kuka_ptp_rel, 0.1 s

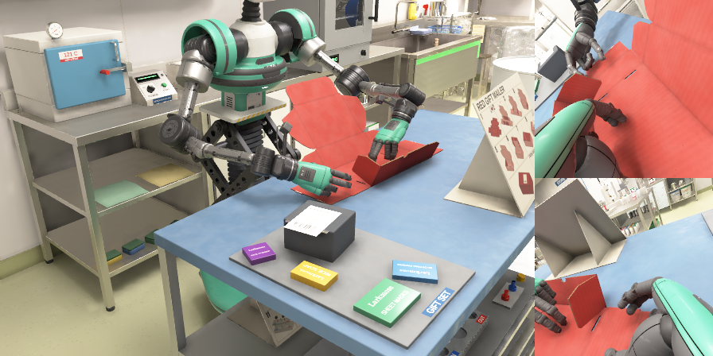R joints 19 40 -11 85 99 -50 6, 550 -217 889, 0 88 -47, 100 0 0, 54, tips 15 12 124, 24 81 126, 6 81 125, -10 40 66, -22 39 59. L joints 60 9 -41 56 72 -83 -68, 562 11 867, 1 -1 -100, 10 100 0, 85, tips 15 1 125, 23 -98 125, 6 -101 125, -10 -41 63, -22 -40 57. Torso joints 269. Base. Camera 1266 -1239 1424, -64 66 -39, 73 68 -3

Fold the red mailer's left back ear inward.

R: PTP_REL {A1 -8.21, A2 2.22, A3 4.50, A4 6.32, A5 0.84, A6 2.46, A7 0.92}
R: GRIP(54.0)
L: PTP_REL {A1 -0.01, A2 -0.01, A3 -0.02, A4 0.05, A5 -0.03, A6 0.01, A7 0.06}
L: GRIP(89.3)
